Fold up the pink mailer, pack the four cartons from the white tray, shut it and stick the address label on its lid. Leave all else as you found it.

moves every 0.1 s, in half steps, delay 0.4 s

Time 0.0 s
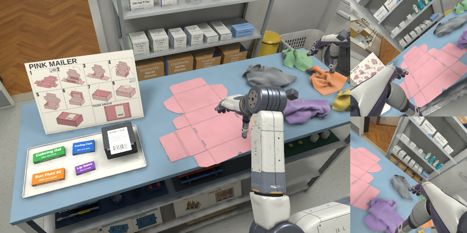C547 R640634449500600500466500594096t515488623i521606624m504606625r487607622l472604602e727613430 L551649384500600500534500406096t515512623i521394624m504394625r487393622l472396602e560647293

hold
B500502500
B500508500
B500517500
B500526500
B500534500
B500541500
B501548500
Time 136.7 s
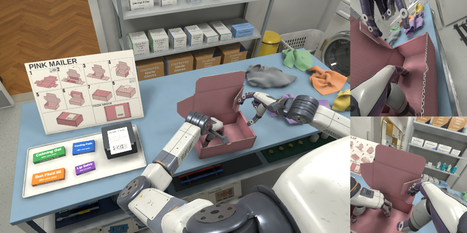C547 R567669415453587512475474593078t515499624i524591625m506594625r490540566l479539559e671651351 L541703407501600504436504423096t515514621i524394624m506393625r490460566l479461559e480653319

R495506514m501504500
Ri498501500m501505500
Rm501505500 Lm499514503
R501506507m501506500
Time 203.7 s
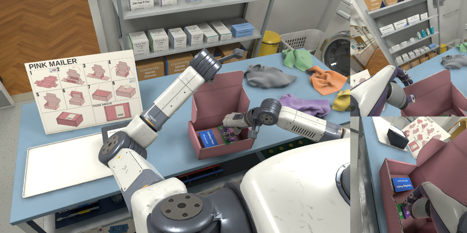C547 R556696405499600502413499549000t515549621i524546624m506547623r490543556l478542551e650648355 L532638426529592525526517405025t515473624i524433626m506433625r490460566l479461560e468635341

Lt500494500i500506500m500505500
hold
Lt500495500i500506500m500505500
Lt500496500i500506500m500505500
Lt500496500i500506500m500505500
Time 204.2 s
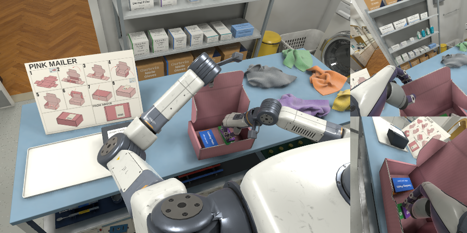C547 R556696405499600501413499549000t515549621i524546624m506547623r490543556l478542551e650648355 L532640426529593525525517405026t515473624i524433626m506433625r490460566l479461560e467635340

Lt500496500i500507500m500506500
Lt500496500i500507500m500506500
Lt500496500m500506500
Lt500495500m500505500
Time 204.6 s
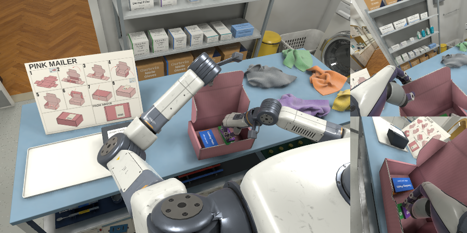C547 R556696405499600501413499549000t515549621i524546624m506547623r490543556l478542551e650648355 L532640426529593525526517405012t515467624i524440626m506439626r490460566l479461560e467635340

Lt501485494i497510496m499506496r500500499l500500499
Lt503469485i495518492m499512492r500500497l500500497
Lt506459474i493523487m498518487l501500497
L502502499507500502500t506460476i494523488r500500497
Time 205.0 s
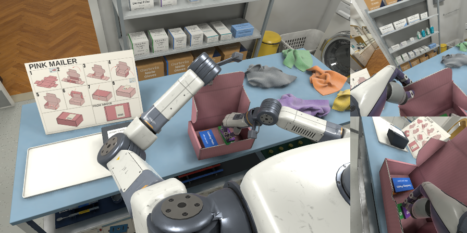C547 R556696405499600501413499549000t515549621i524546624m506547623r490543556l478542551e650648355 L532640426529593525526517405002t515463625i524447627m506447626r490460566l479461560e467635340

L504504489521500507500t506460476i493524488m496519489r500500497l501499497
L507504479532500508500m497519488r500500497
L506508475535500509500r500500497l500500498
L507510477536500510500m498518488r500500497l500500498
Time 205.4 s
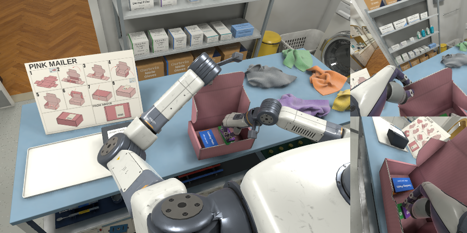C547 R556696405499600501413499549000t515549621i524546624m506547623r490543556l478542551e650648355 L532640426529593524526517405000t516460624i523448626m508449624r490460564l479461557e467635340

L507512477536500510500
L507516477536500510500
L507520477536500510500r499499498l500499498e491534456
L507524479536500510500
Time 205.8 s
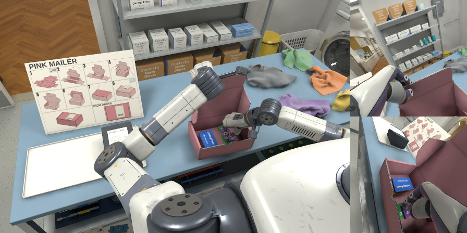C547 R556696405499600502413499549000t515549621i524546624m506547623r490543556l478542551e650648355 L533640422524588541525535410000t516461624i525449626m506450625r490460560l479460554e465640335

L507530479535500509500
L507536479530500509500r500498499l500499499
L507544479527500509500
L505544486519500508500
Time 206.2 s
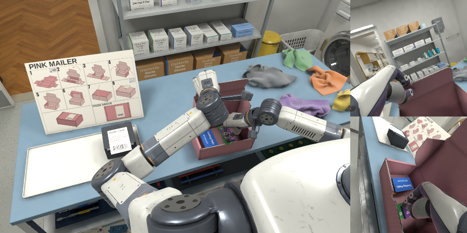C547 R556696405499600502413499549000t515549621i524546624m506547623r490543556l478542551e650648355 L534641417519576562522559422000t516460624i525448626m506449625r490460558l479460552e463647326

L503536498
hold
hold
hold
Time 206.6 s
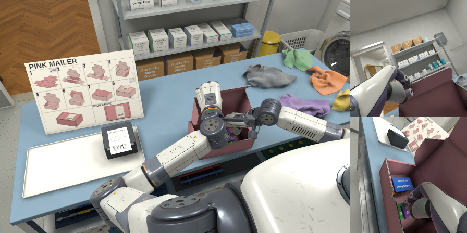C547 R556696405499600502413498549000t515549621i524546624m506547623r490543556l478542551e650648355 L535643412515560578518576438000t516460624i525448626m506449625r490458556l478458551e463654317

hold
L502518509t504468484i493518492m498514492
L503520508t501488496i498506498m499505498
L505526504t500501500i500499500m500499500
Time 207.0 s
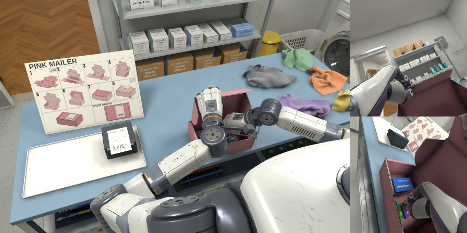C547 R556696405499600502413498549000t515549621i524546624m506547623r490543556l478542551e650648355 L536645410514557581516579442000t516460624i525449626m506449625r490458556l478458551e463656314

L506530498t500502500i501495501m499497500
L506534498t500504500i501493501m500495500e500506490
L504534499t500515499i500479498m500483500r500500503l500501503e498504491
L503536500t500521500i498469496m500474500r500501504
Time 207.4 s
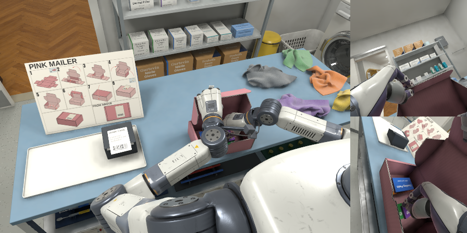C547 R556696405499600502413499549000t515549621i524546624m506547623r490543556l478542551e650648355 L536646410514557581516579441000t515462624i525450626m507448625r490458556l478458551e464656314

L502536499t500515500i497470494m499476499r500500505l501502506
L500534500i498487498m499489499r500501505l500501503
L501534502t500501500i500503502m500501501r500500505
L501534504i500509503m500505501r500501504l500500502
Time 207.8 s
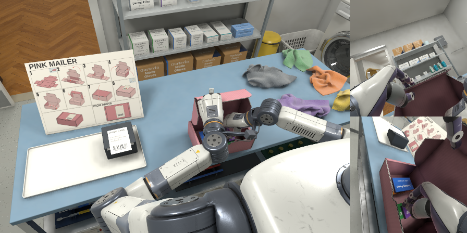C547 R556696405499600502413499549000t515549621i524546624m506547623r490543556l478542551e650648355 L537650408514557581516579441022t515472624i526436627m507434625r490458558l478459552e464657313

L501534504m500505501r500501505
L499534506i500503500m500506500r500502504
L499536508m500509500r500501501l501500502
L500534513m500511499r500500499
